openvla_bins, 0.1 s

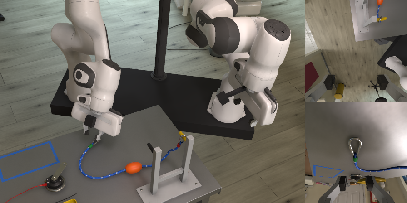R -228 124 1486, -29 92 27, 87 37 -33, 36. L 271 27 1158, -13 74 66, -33 -66 67, 80. Camera 1170, 6 -74 -67

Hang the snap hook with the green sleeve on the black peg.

127 131 130 128 128 128 114 128 128 128 128 128 128 255
